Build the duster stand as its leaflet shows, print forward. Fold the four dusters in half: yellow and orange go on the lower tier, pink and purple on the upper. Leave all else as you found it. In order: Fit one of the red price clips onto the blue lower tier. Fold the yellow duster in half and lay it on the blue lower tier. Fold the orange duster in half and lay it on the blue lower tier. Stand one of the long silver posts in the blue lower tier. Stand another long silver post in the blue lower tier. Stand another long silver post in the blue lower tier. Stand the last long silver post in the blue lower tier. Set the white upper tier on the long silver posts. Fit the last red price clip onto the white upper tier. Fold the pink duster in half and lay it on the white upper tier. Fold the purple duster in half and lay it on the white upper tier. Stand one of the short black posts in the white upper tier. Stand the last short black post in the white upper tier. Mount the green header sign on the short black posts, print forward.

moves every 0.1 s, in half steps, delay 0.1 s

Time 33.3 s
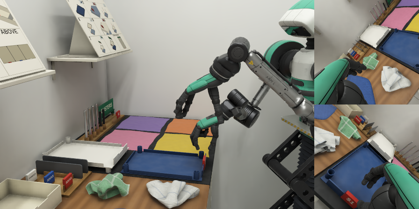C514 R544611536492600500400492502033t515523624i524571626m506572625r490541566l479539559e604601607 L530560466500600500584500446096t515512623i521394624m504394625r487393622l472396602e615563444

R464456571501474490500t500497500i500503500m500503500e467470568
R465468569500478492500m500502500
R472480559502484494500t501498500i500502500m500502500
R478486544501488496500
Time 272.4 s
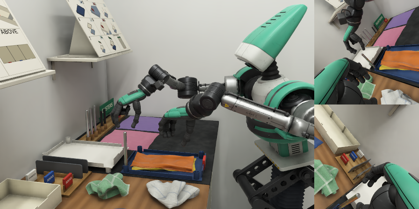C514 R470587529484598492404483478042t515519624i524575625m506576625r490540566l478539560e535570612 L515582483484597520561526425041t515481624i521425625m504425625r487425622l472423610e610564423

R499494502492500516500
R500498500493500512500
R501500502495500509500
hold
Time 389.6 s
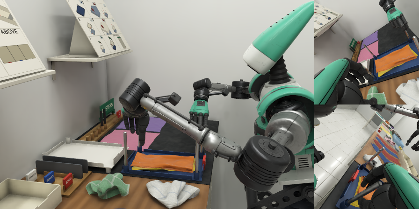C514 R545606559494598482482481403023t515528624i524566626m506566626r490541562l478540557e607580649 L487578476499597525506525403041t515481624i521425625m504425625r487425622l472423610e556571410

Rm500501500r500500502l500500502
Rt500498500i500502500m500502500
Ri500502500r500499501
Rt500498500r500499501
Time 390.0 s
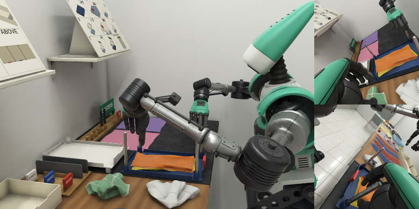C514 R545606559494598482482481403029t515525624i524569626m506569626r490541565l478540559e607580649 L487578476499597525506525403041t515481624i521425625m504425625r487425622l472423610e556571410

Rl500499500
hold
hold
hold
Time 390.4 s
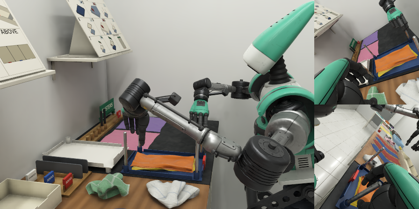C514 R545606559494598482482481403031t515524624i524570626m506570626r490540565l478539559e607580649 L487578476499597525506525403041t515481624i521425625m504425625r487425622l472423610e556571410

R501488498 L499498504
R501476498 L495498509
R500462500 L492498516498500501500
R499452502 L490498522t500499500r500501500l500501500
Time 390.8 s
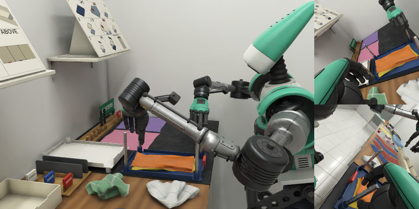C514 R545603559494598482482481403031t515524624i524570626m506570626r490540565l478539559e606580649 L487578477499597525506525403041t515481624i521425625m504425625r487425622l472423610e555571411

R499442502 L487496526497500503500i500501500m500501500
R500438500 L484496531497500503500i500501500
R499438502 L482496537495500503500t500495500i500502500m500502500r500501500
R492442506e480482499 L479496540495500503500t500498500r500501500
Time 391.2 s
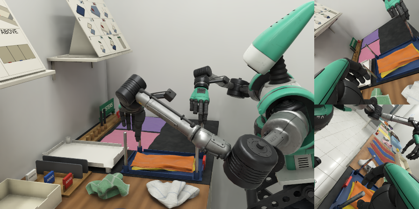C514 R545591559494598482482481403031t515524624i524570626m506570626r490540565l478539559e603578649 L484577482497597523506523403039t515480624i521426625m504426625r487425622l472424610e551572414

R472448519 L478494544495500505500t500496500i500502500r500501500l500501500
R451456535 L478494544497500505500t500501500i501500500r500502500
R430464545 L478494544497500505500i500501500m500501500l500502500
R420472551 L476494543495500505500t499501500l500501500
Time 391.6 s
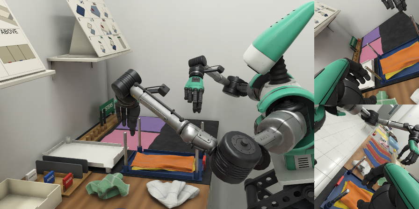C514 R538580564494598482482481403031t515524624i524570626m506570626r490540565l478539559e598575647 L479576491495598519505520402035t516478624i521428625m504427625r487427622l472424610e544572420

R419482547499504502500 L476494543495500505500m500501500l500502500
R423488541497508503500 L478494542495500505500t500498500i500501500m500502500r500501500
R426492536497510505500 L480494542t500496500i500502500m500501500
R427492534497512505500e476494489 L480494544497500505500t500498500m500502500r500502500
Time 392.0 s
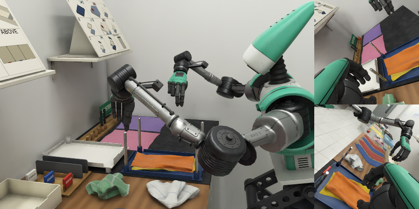C514 R521577573493598480479479404031t515524624i524570626m506570626r490540565l478539559e589576644 L474575500492598516504516401034t515478624i521429625m504429625r487428622l473426610e538571428

R427494534497514505500e478490490 L476496543495500505500t500496500i500502500r500501500l500501500
R425494534494514507500 L477496541495500505500t500501500i500499500m499500500r500501500l500502500
R423494531494514507500 L478492542497500505500t500501500i500501500m500501500r500501500
R423494531494514507500 L478494542497500505500t500501500i500499500
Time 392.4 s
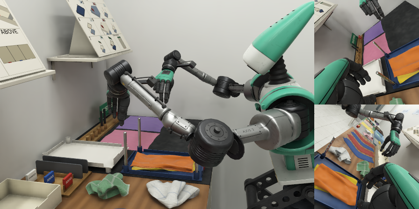C514 R506576580488597477471475408031t515524624i524570626m506570626r490540565l478539559e584575641 L469574508489599512504513401030t515475624i521430625m504430625r487430622l473428610e532569436

R421494531496514507500 L478494544495500503500t500495499i500503500r500501500l500501500e480478542
R419496530496512507500 L478496542495500503500t500498500i500502500m500501500r500501500l500501500
R425498526497512505500 L481494539497500505500t500497500m500501500r500501500
R435498520497512505500 L483496533497500505500t500501500m500501500r500501500l500501500
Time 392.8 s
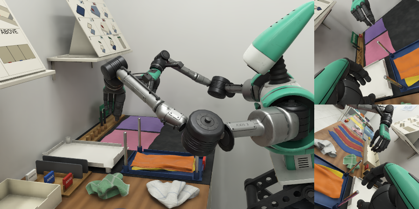C514 R489575586482595475464470412031t515524624i524570626m506570626r490540565l478539559e577574636 L464573517487599509504510401026t515473624i521432625m504431625r487431622l473429610e528565444

R446498515497510505500 L486496527497500503500t500501500m500501500
R455498513499508504500 L488496524
R466498510499504502500 L491496518498500501500
R476498506499504502500 L494498513
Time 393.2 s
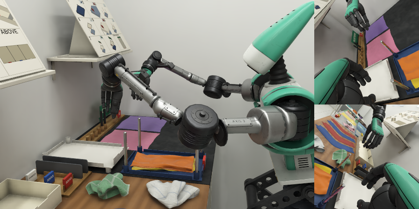C514 R478575589479594475459468415031t515524624i524570626m506570626r490540565l478539559e570572631 L461573523485599507503508400026t515474624i521432625m504432625r487432622l473430610e526563451

R487500503 L498498506499500502500
R496498501
hold
hold
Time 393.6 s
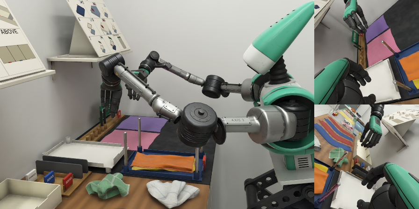C514 R475575590478594475458467415031t515524624i524570626m506570626r490540565l478539559e568571629 L460572524485599507503507400026t515474624i521432625m504432625r487432622l473430610e526563453

hold
Lt500504501i500494501m500498500r500501499
Lt500515502i501486502m500488502r501512493l501506498
Lt500526501i502472501m501479502r502525476l505523487
Lt500529499i502471499m502467500r502527456l507532468
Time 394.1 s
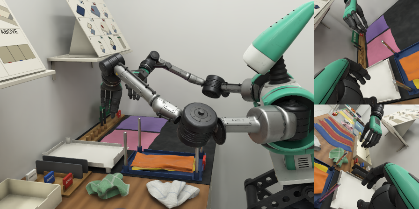C514 R475575590478594475458467415031t515524624i524570626m506570626r490540565l478539559e568571629 L460572524485599507503507400044t515483626i521422627m504425627r488440617l473434608e526563453

Lt501521498r502515458l505523459
Lt500514498i501490498m501483498r501502471l501507466
Lt500507498i501495498r500499492l500500484
Lr500500498l500498495
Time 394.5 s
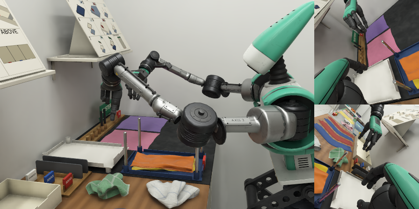C514 R475575590478594475458467415031t515524624i524570626m506570626r490540565l478539559e568571629 L460572524485599507503507400096t515510624i523396625m506395626r490460569l479462564e526563453

Lr500500498l500499497
Lr500500498l500500498 B501500500
Li500496499r500500498 B503500500
Lr500499499l500500499 B505500500
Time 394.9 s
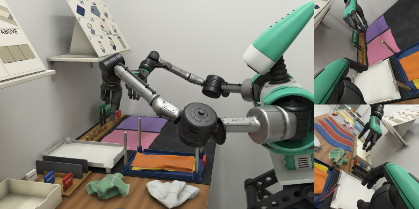C514 R475575590478594475458467415031t515524624i524570626m506570626r490540565l478539559e568571629 L460572524485599507503507400096t515512623i524398625m506394626r490461567l479461560e526563453

B507500500
B508501500
B509501500
B510500500
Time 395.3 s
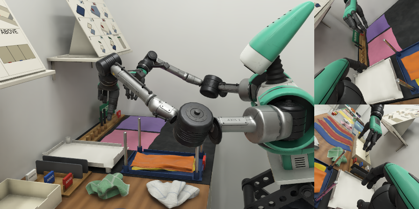C514 R472575591478594475458467415031t515524624i524570626m506570626r490540565l478539559e566571630 L457572524485599507503507400096t515512623i524394624m506394626r490460566l478461559e523563453

B510500500
B510500500
B510501500
B509500500
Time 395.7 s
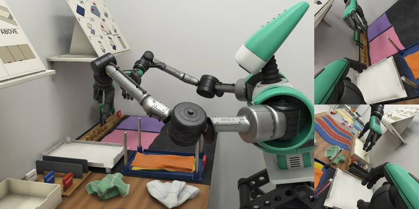C514 R468575592478594475458467415031t515524624i524570626m506570626r490540565l478539559e562571630 L453572525485599507503507400096t515512623i524394624m506394626r490460566l478461559e519563454

B508500500
B506500500
B504501500
hold
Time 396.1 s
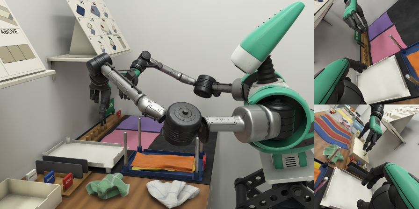C514 R465575592478594475458467415031t515524624i524570626m506570626r490540565l478539559e558571631 L450573526485599507503507400096t515512623i524394624m506394626r490460566l478461559e516563455

hold
hold
hold
hold
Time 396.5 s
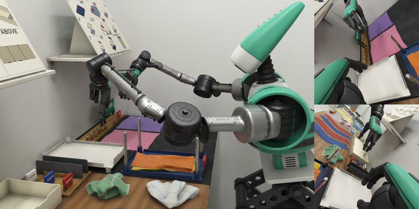C514 R465575592478594475458467415031t515524624i524570626m506570626r490540565l478539559e558571631 L450572525485599507503507400096t515512623i524394624m506394626r490460566l478461559e515563454

hold
hold
hold
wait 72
R500504500e497510497 L500504500e497512503
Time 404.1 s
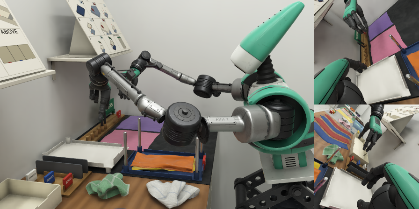C514 R465575592478594475458467415031t515524624i524570626m506570626r490540565l478539559e558571631 L450572526485599507503507400096t515512623i524394624m506394626r490460566l478461559e515563455

R498520499e488536493 L498520501e491538510
R498538499501500498500e482566491 L498540501499500498500e484566514
R496554501e477586492 L496554501e480584513
R495562503e479592494 L496562501e480592511
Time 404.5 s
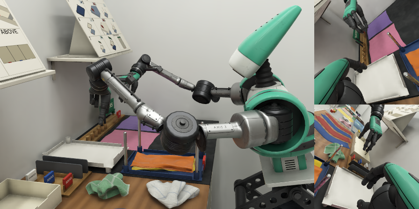C514 R465581592478594475458468415031t515524624i524570626m506570626r490540565l478539559e556578630 L450578526485599506503507400096t515512623i524394624m506394626r490460566l478461559e514570456

R498556501498500499500e482584497 L498554501e481584507
R501548498e484574500 L502546501e481576507
R502540499500500500500e483568502 L504540499e481568507
R502538501e481564501 L502540501e482566506
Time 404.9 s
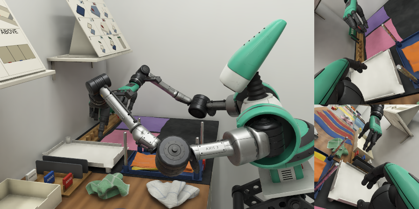C514 R464593592479594474458467415031t515524624i524570626m506570626r490540565l478539559e552596629 L449590526485599506504507400096t515512623i524394624m506394626r490460566l478461559e510587458

R500536500e481564501 L500538500e481564507
R501536498e481564501 L502536501e481564509
R502532499e481564501 L504532499e481562509
R504524499e477560500 L504522499e478558511
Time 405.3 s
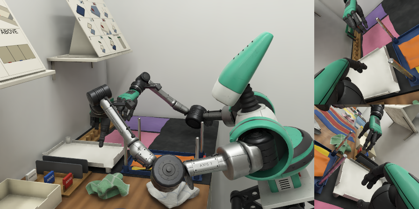C514 R464601592479594474458468415031t515524624i524570626m506570626r490540565l478539559e549610630 L449598526486599506504507400096t515512623i524394624m506394626r490460566l478461559e506602459

R507510498501500502500e476548498 L504508499501500502500e480546513
R504496499e485524496 L504496499e489524511
R504490499
hold
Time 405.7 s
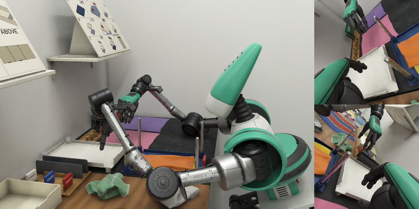C514 R465602592477594475458467415031t515524624i524570626m506570626r490540565l478539559e544620629 L450599525484598507504508400096t515512623i524394624m506394626r490460566l478461559e503611461

hold
hold
hold
hold
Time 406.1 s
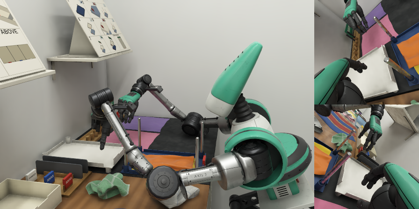C514 R465603592478594475458468415031t515524624i524570626m506570626r490540565l478539559e544619629 L450600526484599507504507400096t515512623i524394624m506394626r490460566l478461559e503611462

hold
R500500500
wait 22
Re510490515
Re520474532
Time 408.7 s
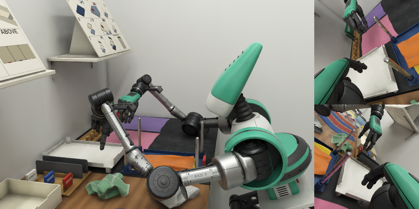C514 R465603592478594475458468415031t515524624i524570626m506570626r490540565l478539559e544619629 L450600526485599507504507400096t515512623i524394624m506394626r490460566l478461559e503611461

Re528464541
R502500501e529460539
Re528458534
Re527458530
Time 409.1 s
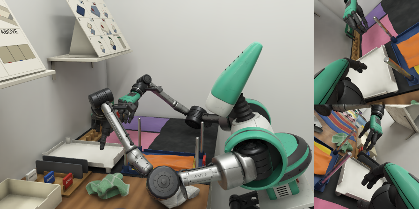C514 R465603592478594475458468415031t515524624i524570626m506570626r490540565l478539559e549613636 L450600526484599507504507400096t515512623i524394624m506394626r490460566l478461559e503611461

Re524456527
Re523456523
Re522456518
Re523454516
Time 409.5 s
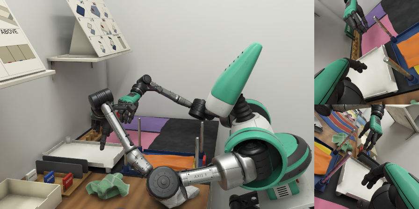C514 R465603592478594475458468415031t515524624i524570626m506570626r490540565l478539559e554604642 L450600526485599507504507400096t515512623i524394624m506394626r490460566l478461559e503611461

R502500501
hold
hold
hold
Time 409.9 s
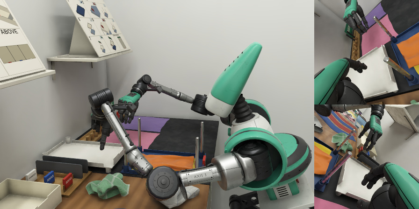C514 R465603592478594475458468415031t515524624i524570626m506570626r490540565l478539559e557598644 L450600526485599507504507400096t515512623i524394624m506394626r490460566l478461559e503611462

hold
hold
Le503484482
Le505470464
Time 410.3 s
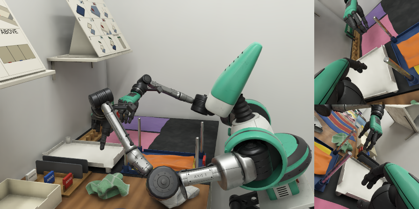C514 R465603592477594475458468415031t515524624i524570626m506570626r490540565l478539559e557598644 L450600526485599507504507400096t515512623i524394624m506394626r490460566l478461559e503611462

Le506458456
Le507460458
Le508460463
Le511460466
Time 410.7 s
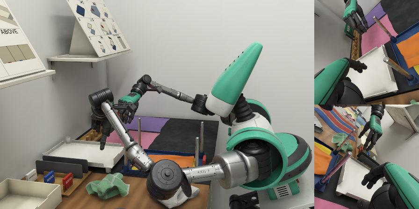C514 R465603592477594475458468415031t515524624i524570626m506570626r490540565l478539559e557598644 L450600526484599506504507400096t515512623i524394624m506394626r490460566l478461559e504604454

Le513458468
Le511458474
hold
hold
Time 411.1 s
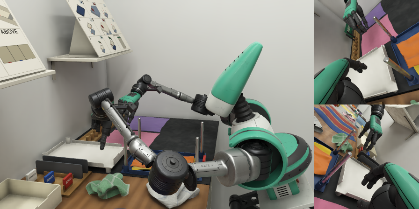C514 R465603592477594475458468415031t515524624i524570626m506570626r490540565l478539559e557598644 L450600526484599506504507400096t515512623i524394624m506394626r490460566l478461559e506595447

hold
hold
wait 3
R498500499 L498500499t500496501i500504501m500504500e502494499
R495500497 L498500501t500491502m500502500r500500499
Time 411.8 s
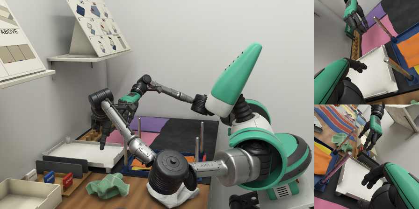C514 R465603592477594475458468415031t515524624i524570626m506570626r490540565l478539559e557598644 L450600526484599507503507400096t515512623i524394624m506394626r490460566l478461559e506594447

R489500495 L495498503t500487503i500506502m500504500r500500498l501500498
R485502494m500499500 L492500506t500496501i500504501m500503500r499500500l501500500
R481502495 L488500507502500501500i500503500m500504500r500500501l500500501
R479500492i500499500 L485500509t500502500i500498500m501500500r500500501
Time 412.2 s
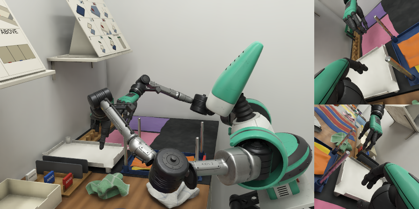C514 R463603591478594475458468415031t515524624i524570626m506570626r490540565l478539559e555597642 L449600526484599507503507400088t515502625i524400626m506398625r490460565l479461558e506593448

R477502492t500501501 L485502510502500501500t500495500i500499500m500502500r500500499l500500499
R473504491t500499500 L483502510502500501500t500498500i500503500m500504500r500500499l501500500
R473506493t500501500 L482504512t500499499i500504500r500500501
R473506491m500499500 L480504511502500501500t500500499i500505499m500505500r500500501l500500501
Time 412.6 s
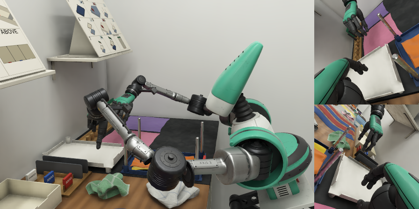C514 R458604589478594475458468415030t515524625i524569626m506569626r490540565l478539559e551597639 L445601528484598508503509400084t515500625i524401626m506401625r490460565l479461559e505593451

R473508491 L481504509502502501500t500498499m500505500
R475510491i500499500 L483504510t500496500i500505500m500507500
R475510493498498499500t500501500 L483506510502500501500t500495500i500505500
R477510494m500499500 L482506512504500501500t500495500i500505500m500505500
